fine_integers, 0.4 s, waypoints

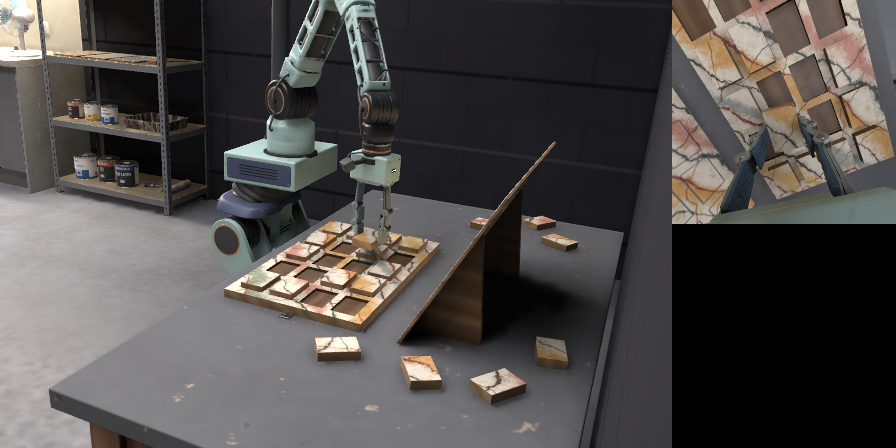R 376 -256 89, -1 0 -100, -98 19 1, 50. Base. Camera 873 -1581 599, -38 86 -33, 91 42 4
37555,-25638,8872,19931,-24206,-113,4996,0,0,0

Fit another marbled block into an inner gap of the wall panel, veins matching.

36741,-30742,6933,21913,-22412,-50,4514,-17,22,1
